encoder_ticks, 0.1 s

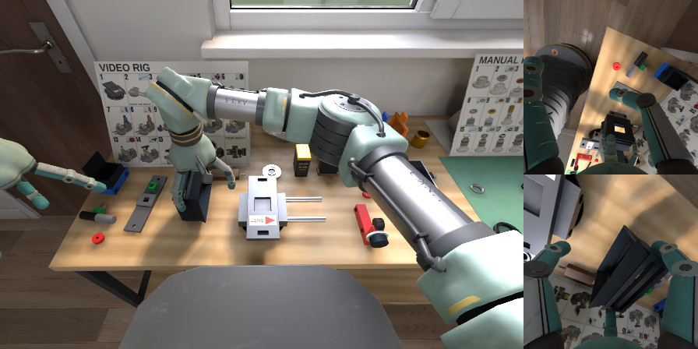R joints 84 -8 -84 74 -136 116 134, 468 140 105, 0 0 -100, 2 100 0, 126, tips 0 -71 147, 62 35 147, -62 35 147. L joints 117 78 -107 123 -120 117 55, 356 399 191, 0 0 -100, 64 77 0, 120, tips 0 6 145, 86 -49 137, -86 -49 138. Torso joints 295. Base. Head -1 49. Camera 103 2 566, 65 -1 -76, -2 -100 0
3005,1951,1087,2890,501,3366,3577,126,0,-71,147,62,35,147,-62,35,147,3382,2941,835,3453,684,3384,2675,120,0,6,145,86,-49,137,-86,-49,138,295,0,0,2048,2036,2608

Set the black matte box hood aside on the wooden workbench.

3006,1952,1087,2890,500,3366,3578,121,0,-67,148,60,35,147,-58,34,147,3382,2941,835,3453,684,3384,2675,120,0,6,145,87,-50,137,-86,-49,138,295,0,0,2048,2037,2608
